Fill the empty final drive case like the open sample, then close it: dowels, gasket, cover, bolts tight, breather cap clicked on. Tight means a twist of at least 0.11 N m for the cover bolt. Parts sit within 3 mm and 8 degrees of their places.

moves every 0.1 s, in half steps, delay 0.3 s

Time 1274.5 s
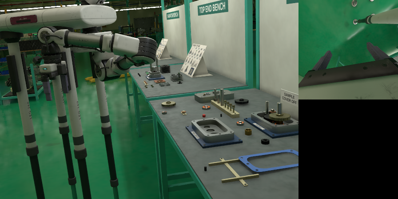C514 R404562544500600500525500597110e492526549

hold
B504498500
B514493500
B522489500
B522490500
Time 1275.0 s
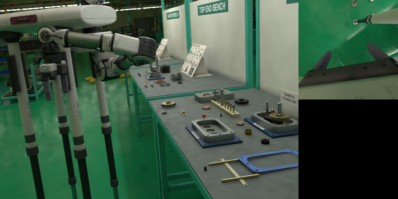C514 R404562544500600500525500597110e492526549

B512495500
hold
hold
hold
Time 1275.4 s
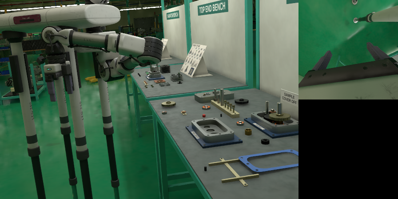C514 R412562538500600500525500597110e499526543

hold
hold
hold
hold
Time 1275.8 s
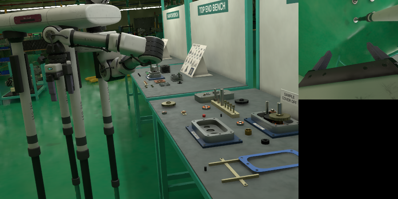C514 R411562538500600500525500597110e498526544

hold
B503498500
B512495500
B520491500
B520491500
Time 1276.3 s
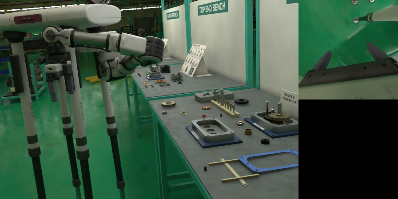C514 R411562538500600500525500597110e499526543

hold
hold
hold
hold
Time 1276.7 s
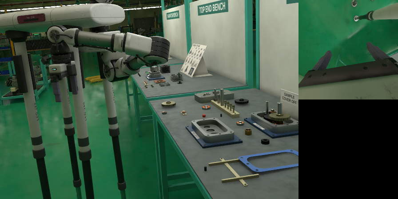C514 R417562533500600500525500597110e504526539

hold
hold
hold
hold
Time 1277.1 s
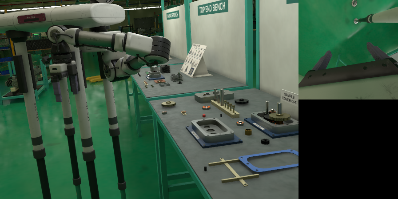C514 R417562534500600500525500597110e504526539

hold
B496502500
B486507500
B478511500
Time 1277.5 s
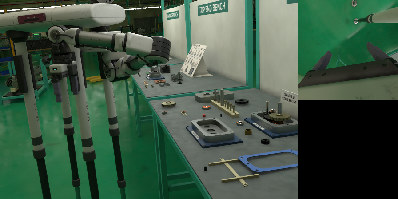C514 R417562533500600500525500597110e504526539

B479510500
B489505500
hold
hold
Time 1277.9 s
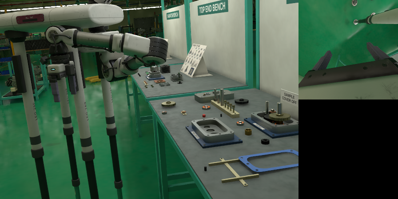C514 R413562537500600500525500597110e500526543

hold
hold
hold
hold
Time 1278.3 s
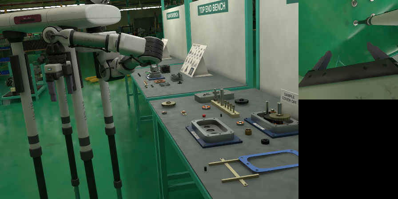C514 R411562539500600500525500597110e498526545

B503499500
B512495500
B520492500
B520492500
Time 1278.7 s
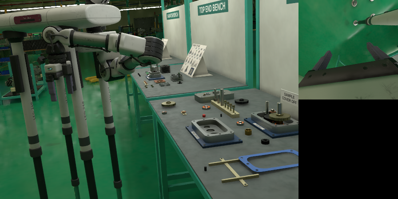C514 R411562539500600500525500597110e498526544

hold
hold
hold
hold
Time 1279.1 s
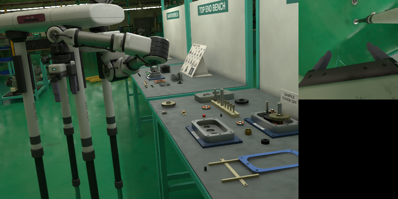C514 R418562534500600500525500597110e504526540

hold
hold
hold
hold
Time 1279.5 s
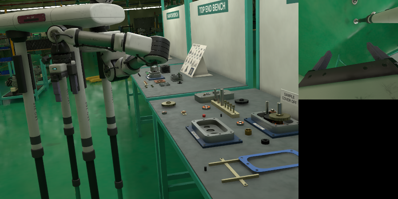C514 R416562535500600500525500597110e504526540

hold
B495500500
B483500500
B472500500
